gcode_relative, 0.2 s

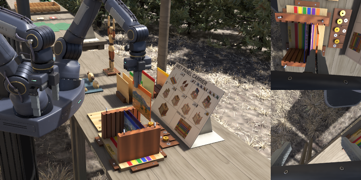R 270 -372 1141, 0 0 -100, 0 100 0, 110. L 465 46 1069, 3 -4 -100, 76 65 0, 2. Base. Camera 800 -1221 1629, -24 88 -41, 96 27 2

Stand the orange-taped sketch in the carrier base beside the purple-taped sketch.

T2 G91 G1 X-0.5 Y0.1 Z-7.4 A0.0 B0.0 C0.0 S0.0
